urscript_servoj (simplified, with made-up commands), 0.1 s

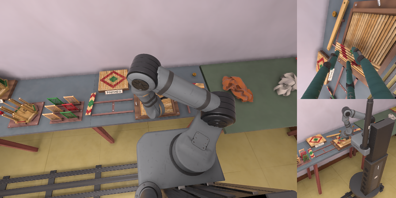R joints 41 -110 59 139 -143 57 38, 448 106 87, 64 0 -77, -38 -87 -32, 50. Torso joints 786. Base. Head -6 61. Camera 5 161 867, 48 -5 -87, -11 -99 0
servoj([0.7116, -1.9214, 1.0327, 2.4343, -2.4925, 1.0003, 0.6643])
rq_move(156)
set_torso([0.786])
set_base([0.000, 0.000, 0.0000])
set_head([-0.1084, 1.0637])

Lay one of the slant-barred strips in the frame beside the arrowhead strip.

servoj([0.8348, -1.9929, 1.0792, 2.3856, -2.5294, 1.0107, 0.6419])
rq_move(165)
set_base([0.000, 0.000, -0.0001])
